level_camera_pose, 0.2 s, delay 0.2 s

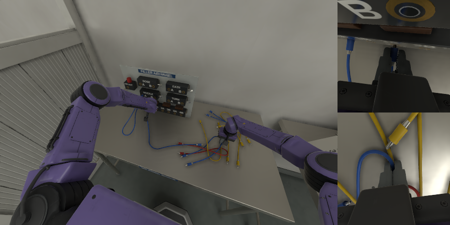R 354 677 385, 1 100 4, 93 0 -37, 5. L -146 621 639, -16 77 62, 87 41 -28, 13. Base. Head 20 46. Camera 690, 0 72 70, 100 0 0
R588669346501600504593500463005 L463655410484577562587541472013 B500500500 E500500

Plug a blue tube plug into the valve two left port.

R589670346501600503593500462000 L465655414484577562587541472000 E499500
